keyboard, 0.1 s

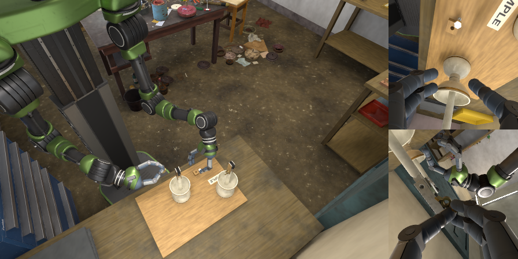R -141 815 417, 93 0 37, -33 -43 84, 0, tips 0 -5 145, 12 5 146, -12 3 145. L 6 937 489, -41 86 -29, 72 12 -68, 43, tips 0 31 145, 12 -30 146, -12 -29 146. Base. Camera 1890, -1 80 60, 100 1 0

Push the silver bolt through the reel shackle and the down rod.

L> d4 f11 w7 i4 q2 l5
